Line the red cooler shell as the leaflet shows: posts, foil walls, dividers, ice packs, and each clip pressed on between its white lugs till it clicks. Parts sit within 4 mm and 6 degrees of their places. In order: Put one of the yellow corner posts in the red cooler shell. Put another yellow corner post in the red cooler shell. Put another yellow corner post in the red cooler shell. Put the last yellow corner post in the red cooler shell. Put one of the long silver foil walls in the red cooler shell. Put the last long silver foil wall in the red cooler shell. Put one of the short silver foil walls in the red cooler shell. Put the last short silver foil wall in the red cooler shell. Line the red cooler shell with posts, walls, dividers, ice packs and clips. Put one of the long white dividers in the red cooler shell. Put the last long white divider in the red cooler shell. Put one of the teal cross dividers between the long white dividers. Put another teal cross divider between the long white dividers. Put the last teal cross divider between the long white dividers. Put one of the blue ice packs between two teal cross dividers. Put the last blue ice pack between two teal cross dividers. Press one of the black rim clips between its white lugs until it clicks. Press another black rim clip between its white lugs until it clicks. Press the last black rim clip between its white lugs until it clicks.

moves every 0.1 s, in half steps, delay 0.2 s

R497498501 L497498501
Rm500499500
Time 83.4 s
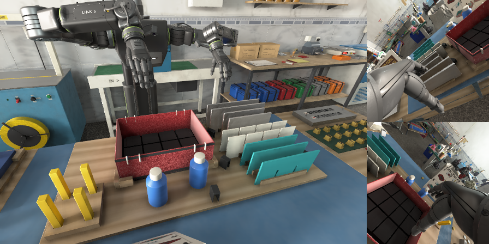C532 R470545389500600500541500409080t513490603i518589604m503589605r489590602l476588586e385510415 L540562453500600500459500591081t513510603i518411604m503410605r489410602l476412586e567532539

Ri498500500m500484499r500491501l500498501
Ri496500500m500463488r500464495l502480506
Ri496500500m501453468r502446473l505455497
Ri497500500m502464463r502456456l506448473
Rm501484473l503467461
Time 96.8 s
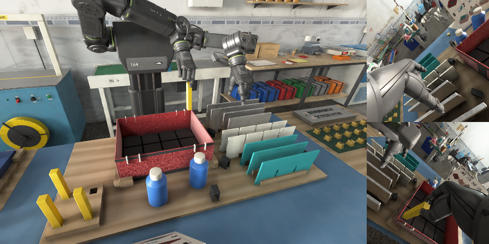C532 R506560416502600504526504404006t513525604i515551606m506538553r492535547l483532545e432491411 L551567405500600500472500596061t513511603i513411604m505463562r492466556l482467550e579533494

R503574514 L497498503
R500556511
R498542506
R498532504
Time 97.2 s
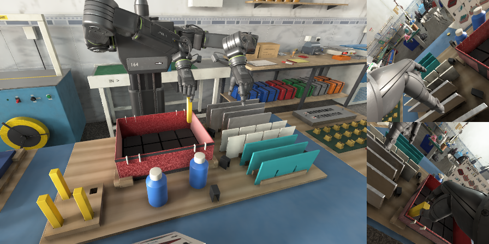C532 R507576418502600503525502403006t513525604i515551606m506538553r492535547l483532545e437503408 L551568405500600500472500596061t513511603i513411604m505463562r492466556l482467550e579533494

R498528504
R500522504497500501500
R501518507492500503500
R501514507
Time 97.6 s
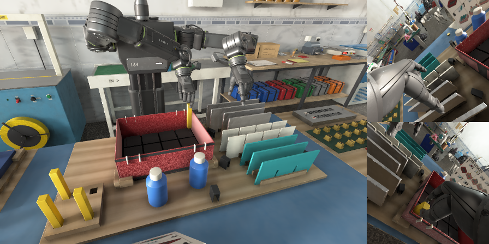C532 R507582419502600503525502403006t513525604i515551606m506538553r492535547l483532545e439508407 L551568405500600500472500596061t513511603i513411604m505463562r492466556l482467550e579533494

R499510506494500504500e520498513
hold
R498502504
hold
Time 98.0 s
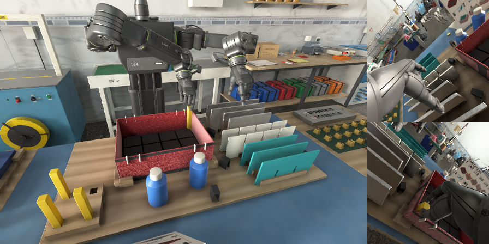C532 R508585419500600499524499403006t513525604i515551606m506538553r492535547l483532545e442509409 L551568405500600500472500596061t513511603i513411604m505463562r492466556l482467550e579533494

hold
R497498501
hold
Rt501507498i501493498l500500501
Rt501500500i500499500l500500501
Rt500499500i500501500l501500500
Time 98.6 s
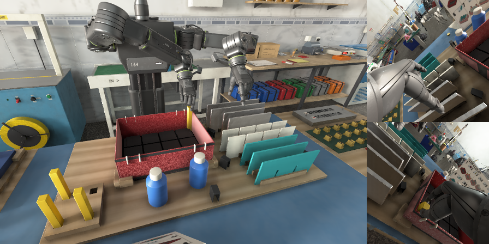C532 R508586420499600499525499403006t513525604i515551606m506538553r492535547l483532545e443508410 L551568405500600500472500596061t513511603i513411604m505463562r492466556l482467550e579533494

Rt500499500i500502500l500500499
Rt500498500i500502500
Rt500497500i500503500
Rt500492500i499509499m500499503r500500501l500500502
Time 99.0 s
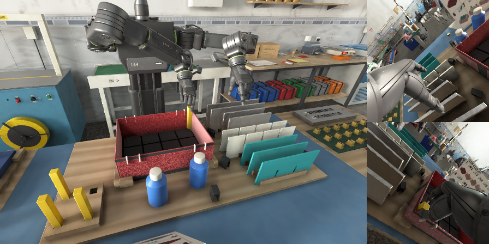C532 R508586420499600499525499403009t513523604i515553606m506538553r492535547l483532545e443508410 L551568405500600500472500596061t513511603i513411604m505463562r492466556l482467550e579533494

Rm500500505r500499505
Rt499496500i498507499m500500505
Rm500500505l500501503
Ri499501500m500499504l500501503
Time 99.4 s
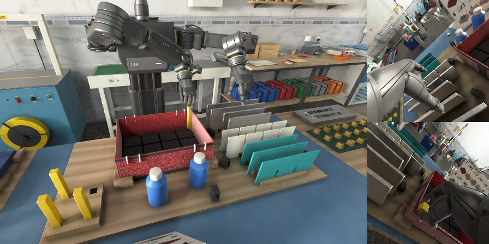C532 R508586420499600499525499403018t513517604i514560605m506537555r492535548l482532546e443508410 L551568405500600500472500596061t513511603i513411604m505463562r492466556l482467550e579533494

Rm500499504r500500502
hold
Rl500500501
Rr500500502
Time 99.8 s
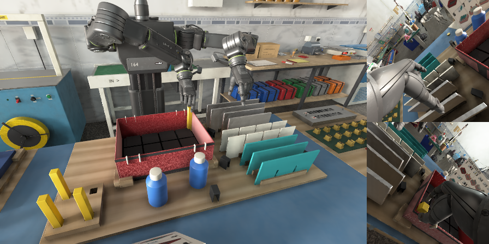C532 R508586420499600499525499403021t512516604i513563605m506537562r492534553l482532549e443508410 L551568405500600500472500596061t513511603i513411604m505463562r492466556l482467550e579533494

R497496501
R497488501
R497472501e495482502
R493456497e486466503
R486440487
R474442469
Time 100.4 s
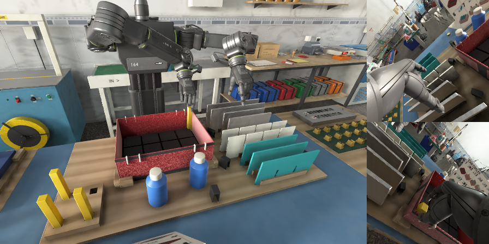C532 R508585420499600499525499403021t512516604i513563605m506536562r492534555l482532550e442507410 L551568405500600500472500596061t513511603i513411604m505463562r492466556l482467550e579533494

R459456443e436484472
R445474420
R432488399
R424496387500498500500
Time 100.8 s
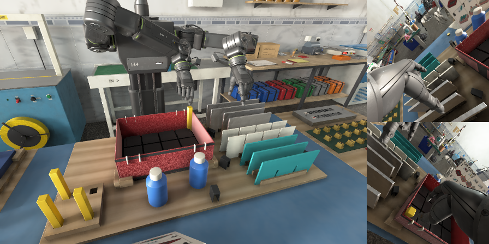C532 R505575415499600499525499403021t512516604i513563605m506536562r492534555l482532550e436501408 L551568405500600500472500596061t513511603i513411604m505463562r492466556l482467550e579533494

R419498385
R418500382e395502477
R418498382e400504484
R419498380e404504490
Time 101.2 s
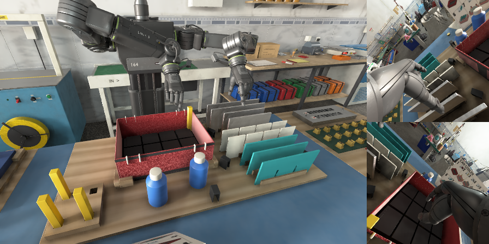C532 R494574397499600499525499403021t512516604i513563605m506536562r492534555l482532550e420502401 L551568405500600500472500596061t513511603i513411604m505463562r492466556l482467550e579533494

R418498382e410512492
R419498380500498500500e419514496
R418500382e425518498
R419500380e435518500
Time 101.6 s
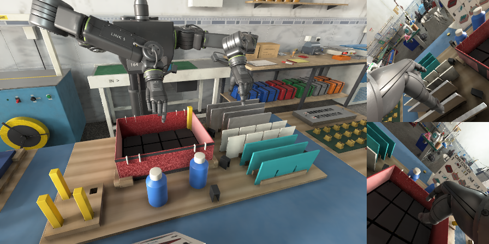C532 R481574378500600499526500403021t512516604i513563605m506536562r492534555l482532550e404503399 L551568405500600500472500596061t513511603i513411604m505463562r492466556l482467550e579532495

R418500382e443520502
R418498380499498497500e452522501
R418498380e461524501
R418498380e472526499
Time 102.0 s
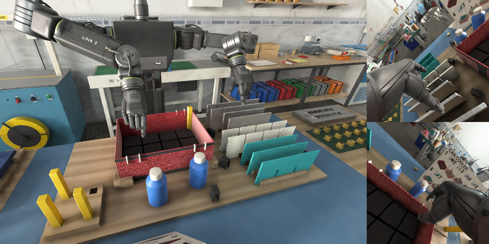C532 R469574358499600500527500404021t512516604i513563605m506537562r492534555l482532550e392506399 L551568405500600500472500596061t513511603i513411604m505463562r492466556l482467550e579532495

R418498382e482528497
R420498383
R422498386
R432502399
